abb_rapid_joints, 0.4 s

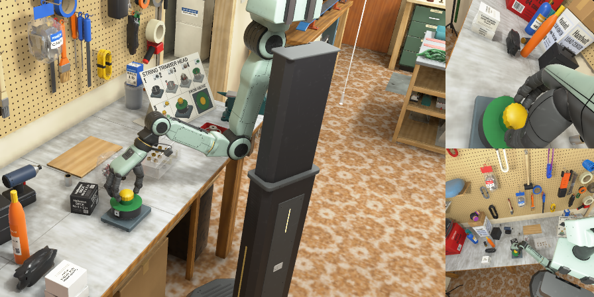R joints -80 4 116 5 -83 -8, 126 498 107, 0 0 -100, 1 100 0, 52, tips 19 20 149, 31 91 150, 8 91 149, -13 49 79. Torso joints 840. Base. Camera -1136 1157 1128, 66 -56 -50, -60 -80 10
MoveAbsJ [-80.5,3.8,115.7,5.3,-82.9,-8.0], vmax, fine, tool0;
g_MoveTo 51.8;
Set_thumb [19.4,20.4,148.5];
Set_index [30.6,91.3,150.1];
Set_middle [8.1,91.2,149.4];
Set_ring [-13.5,48.5,78.8];
Set_torso [840.1];
Set_base [0.0,0.0,0.0];

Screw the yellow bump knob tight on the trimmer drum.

MoveAbsJ [-72.4,9.9,107.8,27.9,-92.3,-43.3], vmax, fine, tool0;
g_MoveTo 51.4;
Set_thumb [19.3,20.3,148.6];
Set_index [30.5,91.0,150.0];
Set_middle [8.1,91.4,149.4];
Set_ring [-13.5,48.4,79.6];
Set_base [0.1,0.0,0.0];
